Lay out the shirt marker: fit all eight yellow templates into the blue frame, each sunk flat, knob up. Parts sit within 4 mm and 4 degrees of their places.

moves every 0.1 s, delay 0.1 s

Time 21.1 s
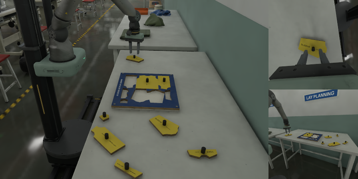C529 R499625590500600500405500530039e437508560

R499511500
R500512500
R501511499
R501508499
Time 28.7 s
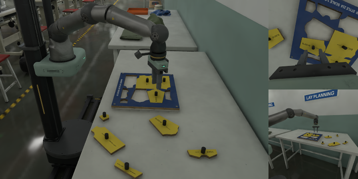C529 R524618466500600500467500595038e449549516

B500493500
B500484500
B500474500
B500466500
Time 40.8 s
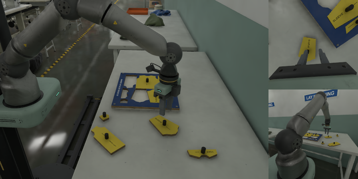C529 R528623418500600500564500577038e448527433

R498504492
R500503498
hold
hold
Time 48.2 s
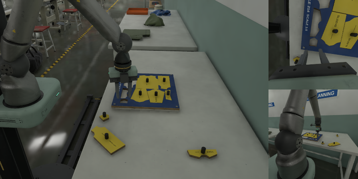C529 R483622444500600500598500518038e418501451

R464503463
R469505468
R478505477
R487505487
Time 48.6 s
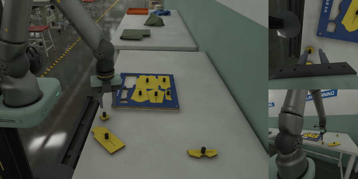C529 R470624430500600500598500518038e411498447

R494504494
hold
R500501499
hold
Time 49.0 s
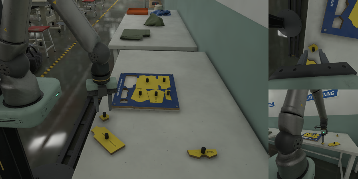C529 R469625428500600500598500518038e412499447

hold
hold
R500504500
R500508500
R500511500
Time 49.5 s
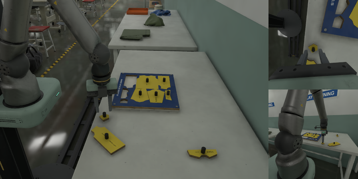C529 R469627428500600500598500518038e413499446

R500513500
R500511500
R501508500
R500505500
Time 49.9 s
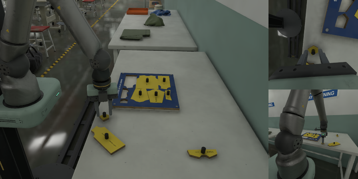C529 R469631428500600500598500518038e417501445

R500503500
hold
hold
R501500500500500500462
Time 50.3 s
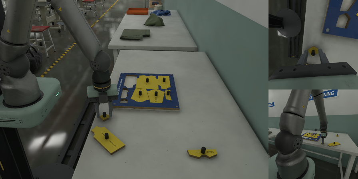C529 R469632428500600500598500518038e417501445

hold
R500500500
hold
hold
hold
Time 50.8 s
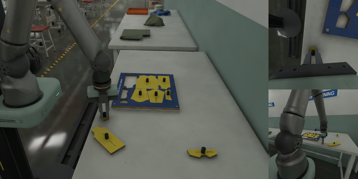C529 R469632428500600500598500518012e417501445

R500494500
R500487500
R501479501500499500500
R503475503500496500500
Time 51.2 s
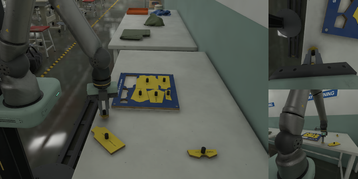C529 R469627428500600500598500519012e413499446

R507477511500489500500
R514484521500482500500
R521492530500473501500
R526498536500466501500
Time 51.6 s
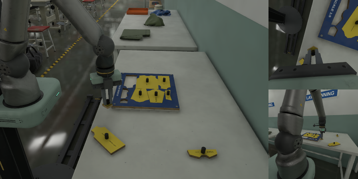C529 R475619436500600499590500544012e411498449

R527500539500465500500
R525501537500467500500
R520503529501474500500
R514506519501482499500
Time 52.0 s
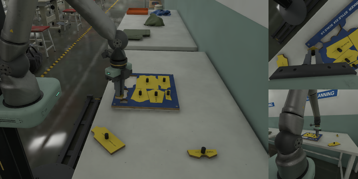C529 R485620452499600499559501581012e418501451

R507508510500491499500
R502510503500497500500
R501511500
R499510499
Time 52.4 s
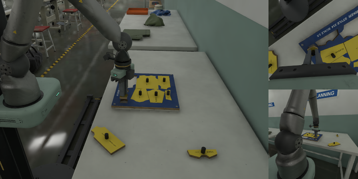C529 R487624454500600500551500586012e422503451

R499507500
R500503500
hold
hold
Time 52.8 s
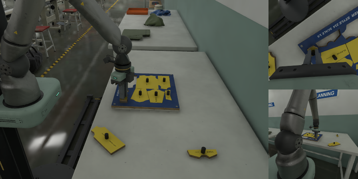C529 R487626454500600500552500586012e423504451

R500500500
R501502499
R501503499
R501504499
R500505500
R500506500
